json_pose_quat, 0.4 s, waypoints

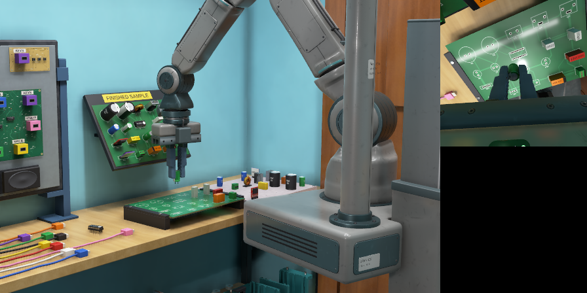R 483 189 90, 0 0 -100, -3 -100 0, 14. Base. Camera -937 1014 407, 82 -55 -15, -56 -83 0
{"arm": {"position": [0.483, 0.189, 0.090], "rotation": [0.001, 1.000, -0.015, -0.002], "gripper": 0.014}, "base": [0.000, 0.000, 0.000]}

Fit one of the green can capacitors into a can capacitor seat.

{"arm": {"position": [0.465, 0.227, 0.060], "rotation": [0.003, 0.993, 0.116, -0.003], "gripper": 0.000}}
